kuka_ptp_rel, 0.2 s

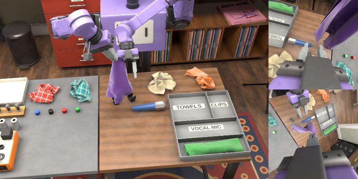R joints 121 22 96 49 8 -141 -69, 521 -107 387, -12 48 -87, 20 87 45, 2. L joints 153 3 63 117 -62 -72 129, 421 -43 181, 70 4 -71, 6 -100 0, 35. Torso joints 616. Base. Camera 1461 -80 1177, -69 4 -72, 8 100 -2

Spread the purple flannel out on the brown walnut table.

R: GRIP(3.0)
L: PTP_REL {A1 0.29, A2 -2.17, A3 -0.32, A4 -2.13, A5 2.14, A6 -0.88, A7 1.31}
L: GRIP(34.0)
